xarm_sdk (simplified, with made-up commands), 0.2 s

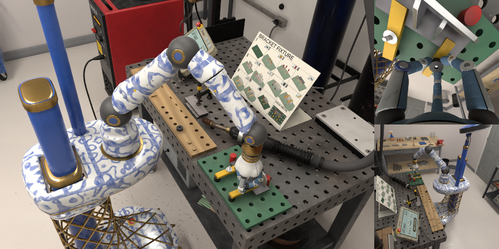R 383 -352 71, 0 1 -100, 2 -100 -1, 21, tips 0 -19 146, 17 7 146, -15 12 146. Base. Camera -161 -922 1031, 36 66 -66, 88 -47 0
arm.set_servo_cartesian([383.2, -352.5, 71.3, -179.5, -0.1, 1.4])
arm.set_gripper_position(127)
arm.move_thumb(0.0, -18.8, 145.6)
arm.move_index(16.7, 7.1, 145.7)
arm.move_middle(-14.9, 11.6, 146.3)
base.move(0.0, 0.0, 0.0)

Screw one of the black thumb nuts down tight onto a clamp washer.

arm.set_servo_cartesian([380.5, -353.3, 72.0, -179.9, 0.5, -29.1])
arm.set_gripper_position(40)
arm.move_thumb(0.0, 5.7, 131.4)
arm.move_index(-18.9, -3.2, 120.7)
arm.move_middle(14.6, -13.7, 121.3)
base.move(-0.1, 0.0, 0.0)
